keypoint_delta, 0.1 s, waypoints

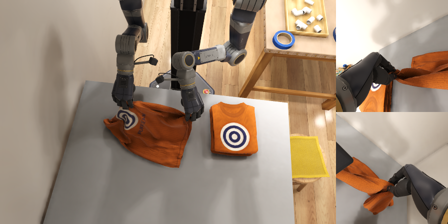R -162 898 409, -3 99 -17, -13 -17 -98, 0, tips 15 37 125, 21 51 126, 6 52 126, -12 47 122, -27 49 109. L 72 949 372, 5 97 -24, -27 24 93, 0, tips 14 -37 125, 21 -50 126, 5 -48 125, -13 -47 121, -28 -49 109. Base. Camera 1890, -1 92 39, 100 1 0

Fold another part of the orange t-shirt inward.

R496488497500500492500499493t506545473i497473485m499486492r500500500l500501500 L500479495500501498500500498t507455473i496526486m500512493r500500500l500500500 B500500500
